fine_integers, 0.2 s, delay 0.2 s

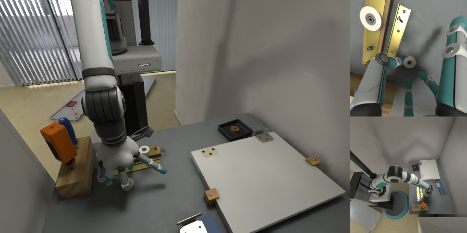R 598 -16 56, 0 0 -100, 84 -55 0, 47, tips 0 -31 146, 112 -36 130, 19 25 146, -18 26 146, -113 -37 129. Camera 923 31 493, -76 26 -59, 31 95 1
59776,-1575,5588,-27623,-14933,68,4702,0,-3136,14612,11158,-3605,13044,1878,2538,14623,-1840,2569,14610,-11278,-3664,12925

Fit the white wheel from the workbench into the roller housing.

59975,-1430,2160,-27645,-14945,-85,4400,0,-2886,14612,11258,-3705,12943,1678,2338,14623,-1740,2369,14610,-11306,-3666,12922
